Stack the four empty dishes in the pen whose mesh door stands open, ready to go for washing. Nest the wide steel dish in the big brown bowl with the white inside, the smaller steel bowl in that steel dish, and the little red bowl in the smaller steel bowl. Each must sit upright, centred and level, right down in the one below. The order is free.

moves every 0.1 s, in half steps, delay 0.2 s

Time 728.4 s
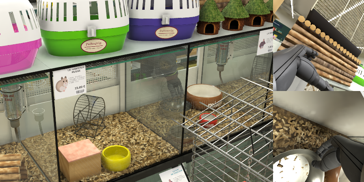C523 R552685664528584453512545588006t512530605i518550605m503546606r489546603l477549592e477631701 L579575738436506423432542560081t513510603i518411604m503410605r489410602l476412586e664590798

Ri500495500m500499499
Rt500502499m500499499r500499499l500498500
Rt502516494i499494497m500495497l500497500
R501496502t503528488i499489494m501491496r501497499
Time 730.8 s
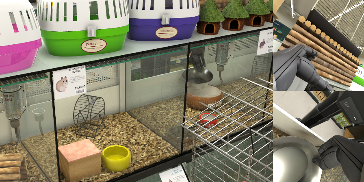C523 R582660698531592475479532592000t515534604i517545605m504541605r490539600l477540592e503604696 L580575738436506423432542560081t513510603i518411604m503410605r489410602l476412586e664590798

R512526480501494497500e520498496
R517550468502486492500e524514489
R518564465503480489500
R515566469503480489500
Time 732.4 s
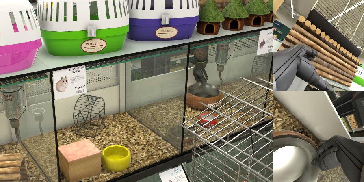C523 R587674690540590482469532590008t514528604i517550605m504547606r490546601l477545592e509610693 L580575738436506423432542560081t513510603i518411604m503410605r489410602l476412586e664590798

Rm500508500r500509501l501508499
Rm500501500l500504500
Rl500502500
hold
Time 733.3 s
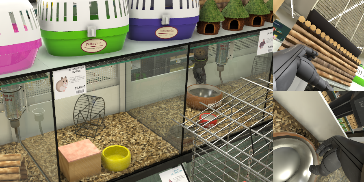C523 R586672689541590482470532590033t513516604i518562605m504562605r490562602l477564592e507610693 L580575738436506423432542560081t513510603i518411604m503410605r489410602l476412586e664590798

R486494462510534481500t499500500i500500501m499500500
R488494465512538480500t500508499i500496500m500497500
R488494470511538478500t499494502i500501501m500500501
R489494472511540478500t500496501
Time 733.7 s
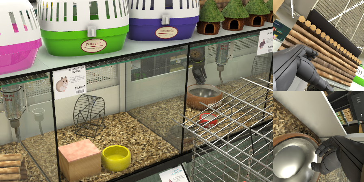C523 R584671682545587480488528595024t513524603i518560605m503560605r490560602l477562592e500614693 L580575738436506423432542560081t513510603i518411604m503410605r489410602l476412586e664590798

R491496475511540478500
R491498475512540480500
R492498477512540480500
R492498477512538480500e461516512
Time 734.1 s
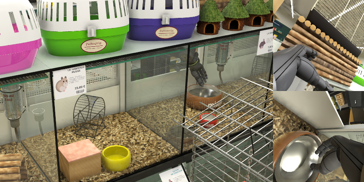C523 R583670676551582474515521597027t513520605i518560606m504560605r490560602l477562592e492617695 L579575738436506423432542560081t513510603i518411604m503410605r489410602l476412586e664590798

R492498477511538478500e464514513
R491498475511540478500
R491496475511540478500
R491496475512540480500
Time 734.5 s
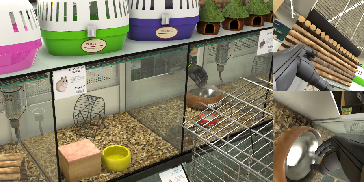C523 R581670672554578468539510591028t513519605i518560606m504560605r490560602l477562592e485620697 L579575738436506423432542560081t513510603i518411604m503410605r489410602l476412586e664590798

R492498472512540480500
R492498472512540480500
R492498472512540480500
R492498472512540480500
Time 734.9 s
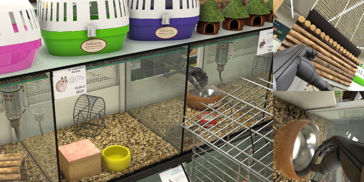C523 R580670666554574460561498579028t513519605i518560606m504560605r490560602l477562592e480623700 L579575738436506423432542560081t513510603i518411604m503410605r489410602l476412586e664590798

R491498471512540480500
R491498471512540480500
R490498469513542482500
R490500469513542482500
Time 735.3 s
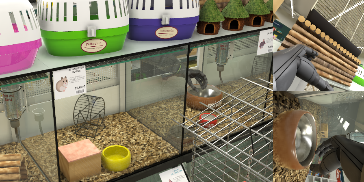C523 R578670660553571453577484562028t513519605i518560606m504560605r490560602l477562592e476626702 L579575738436506423432542560081t513510603i518411604m503410605r489410602l476412586e664590798

R489500467511540483500
R489498467511540483500
R490498464511540483500
R490500464513542482500
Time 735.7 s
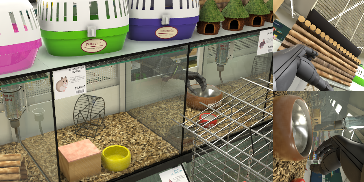C523 R576670653547569445588469536028t513519605i518560606m504560605r490560602l477562592e473627703 L579575738436506423432542560081t513510603i518411604m503410605r489410602l476412586e664590798

R488500465513542482500
R487500464511542483500
R486500462512542484500
R485502460512542484500
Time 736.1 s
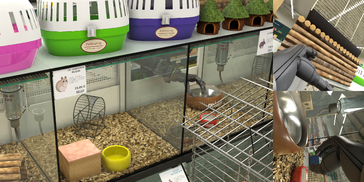C523 R574670647541569440590459514028t513519605i518560606m504560605r490560602l477562592e474625703 L579575738436506423432542560081t513510603i518411604m503410605r489410602l476412586e664590798

R484502461512542484500e511502492
R483502459512542484500e510512493
R480502459515542485500e510516493
R479504457515542485500e513514491
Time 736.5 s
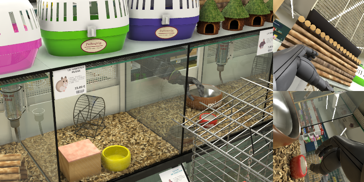C523 R571670639532570436586450488028t513519605i518560606m504560605r490560602l477562592e476624702 L579575738436506423432542560081t513510603i518411604m503410605r489410602l476412586e664590798

R478502455515542485500e517510489
R476504456513542486500e517510489
R475506454514542488500e518510488
R473506453516542487500e521504489
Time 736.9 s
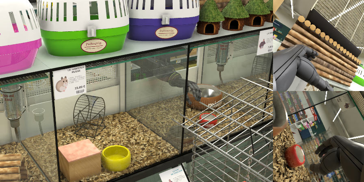C523 R567672631522574436574445462028t513519605i518560606m504560605r490560602l477562592e478626700 L579575738436506423432542560081t513510603i518411604m503410605r489410602l476412586e664590798

R467508452516542487500e523498488
R465508451516542487500
R460510451517542489500
R456512451518540491500
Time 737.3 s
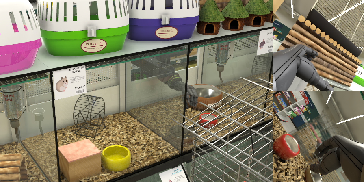C523 R562673622513579439557444440028t513519605i518560606m504560605r490560602l477562592e481627698 L579575738436506423432542560081t513510603i518411604m503410605r489410602l476412586e664590798

R453512455516538491500
R454510461517534493500
R462510471513526495500
R471506479510518497500
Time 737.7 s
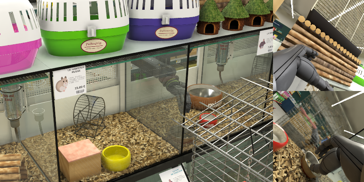C523 R554676613504584446537449423028t513519605i518560606m504560605r490560602l477562592e485626697 L579575738436506423432542560081t513510603i518411604m503410605r489410602l476412586e664590798

R481504490
R492500498
R499498503500502500500
hold
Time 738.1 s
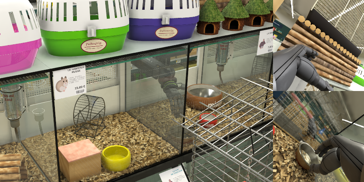C523 R548678609501587451528453416028t513519605i518560606m504560605r490560602l477562592e486627696 L579575738436506423432542560081t513510603i518411604m503410605r489410602l476412586e664590798

hold
R508510498
R511524492
R512536489e530508488
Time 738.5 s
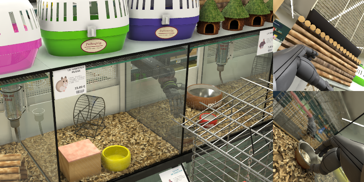C523 R549678609500587451528453416028t513519605i518560606m504560605r490560602l477562592e486627696 L579575738436506423432542560081t513510603i518411604m503410605r489410602l476412586e664590798

R508540489
R505536493
R503532496t500504500i500496500m500497500r500497500l500498500
R499520498t500506500i500494500m500495500r500495500l500496500
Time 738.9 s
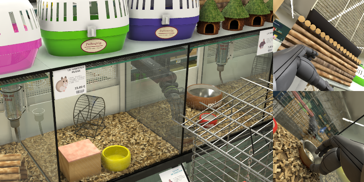C523 R550685607500587451528453416028t513519605i518560606m504560605r490560602l477562592e491629694 L580575738436506423432542560081t513510603i518411604m503410605r489410602l476412586e664590798

R500512500i500493500m500495500r500495500l500496500
Rt500505500i500493500m500495500r500495500l500495500
Rt500505500i500493500m500495500r500495500l500495500
Rt500505500i500493500m500495500r500495500l500494500
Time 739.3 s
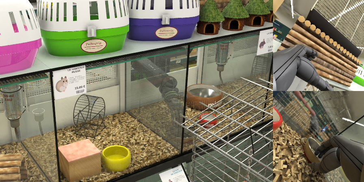C523 R550688606500587451528453416017t513525605i518553606m504555605r490555602l477559592e492631694 L579575738436506423432542560081t513510603i518411604m503410605r489410602l476412586e664590798

Rt500505500i500493500m500495500r500495500l500494500
Rt500505500i500493499m500495500r500495500l500494500
Rt500505500m500494500r500495500l500494500
Rt500505500m500494500r500495500l500494500
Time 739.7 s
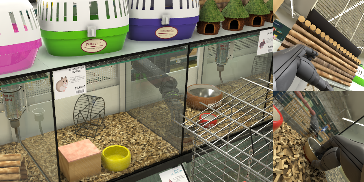C523 R550688606500587451528453416005t513530605i518546606m504549606r490550602l477552592e492631694 L579575738436506423432542560081t513510603i518411604m503410605r489410602l476412586e664590798

Rt500503499m500499499r500493500l500493500
Rt501512495i499492497m500499498r500498499l500493500
Rt502522490i499487495m500497497r500496498
Rt503528486i498483492m500495497r501495498
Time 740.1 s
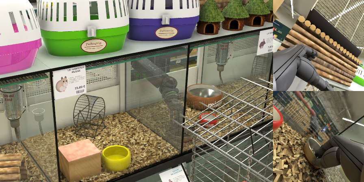C523 R550688606500587451528453416000t513532605i518544606m504545605r489544603l476543592e492631694 L579575738436506423432542560081t513510603i518411604m503410605r489410602l476412586e664590798

Rt503526487r501496498
Ri497482492r501496498
R501494506
R503484514
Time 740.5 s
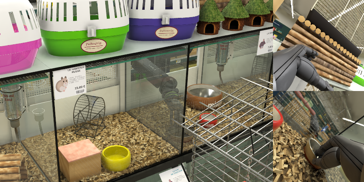C523 R550688606500587451528453416000t514534604i519544606m503544604r490545603l477540592e492631694 L579575738436506423432542560081t513510603i518411604m503410605r489410602l476412586e664590798

R507470526r500497499
R515450544
R520434559500498500500
R525424575501494502500
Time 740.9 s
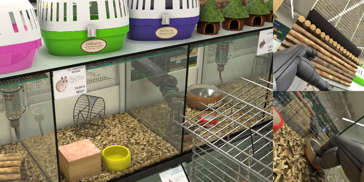C523 R551686608500587451528453416000t513534604i517545606m503544604r490544602l477540592e489629695 L579575738436506423432542560081t513510603i518411604m503410605r489410602l476412586e664590798

R528418587504488503500e465464519
R533420596505482504500e466462521
R536424601507476505500
R536436605508468507500t502524488i499481491
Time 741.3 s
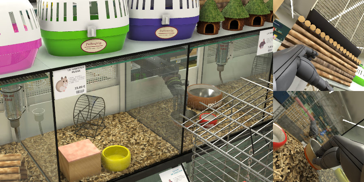C523 R555673621501588452532454417000t513534604i517544606m503543604r489544602l477540592e483623698 L579575738436506423432542560081t513510603i518411604m503410605r489410602l476412586e664590798

R539446611511464508500
R539458615511460508500
R543470618514460509500
R544484620514458509500e488486511
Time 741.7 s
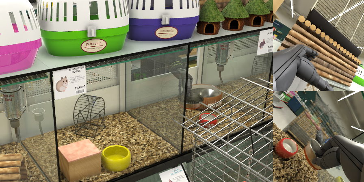C523 R562662639506590457548459422000t513534604i517544606m503543604r489544602l477540592e476620702 L579575738436506423432542560081t513510603i518411604m503410605r489410602l476412586e664590798

R544498620515458510500e497484506
R545512619515458510500e503486501
R544520617515460510500e513486495
R542522607516464509500
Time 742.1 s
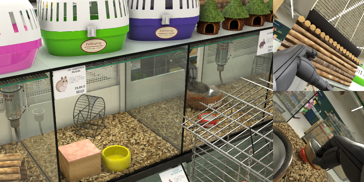C523 R569660659511593466568468434000t513534604i517544606m503543604r489544602l477540592e475618704 L579575738436506423432542560081t513510603i518411604m503410605r489410602l476412586e664590798

R535516595515470508500
R528506573513478507500t501524488r501496498
R520498555510484506500
R513494532
